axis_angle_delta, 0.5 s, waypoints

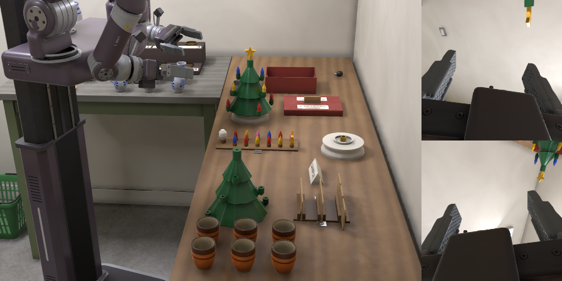R 331 -24 300, 59 75 -29, -80 50 -32, 94. L 180 384 266, 96 -26 -7, 27 91 32, 94. Base. Camera 991 -1380 805, -35 83 -42, 93 38 -3

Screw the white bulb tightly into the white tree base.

right position: -0.3 0.6 -0.4; rotation: 0.09 0.32 0.94 3.0; gripper: 5.4
